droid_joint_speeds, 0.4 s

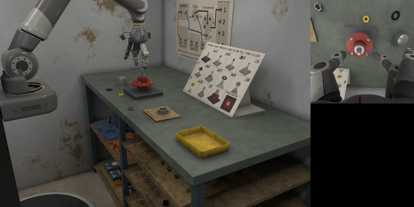R joints 1 31 20 85 -33 78 -87, 644 139 174, 0 0 -100, 6 100 0, 78, tips 0 -59 176, 30 122 159, 0 42 178, -30 125 157. Torso joints 660. Base. Camera -48 -1168 484, 48 80 -35, 85 -52 -1

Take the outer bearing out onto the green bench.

[0.03, 0.13, -0.02, 0.10, 0.04, -0.28, 0.09, 0.62, 0.000, 0.032, 0.000, 0.000, 0.000, 0.000, 0.000, -0.005, 0.000, 0.000, 0.000, 0.000, 0.000, 0.000, 0.000, 0.000]
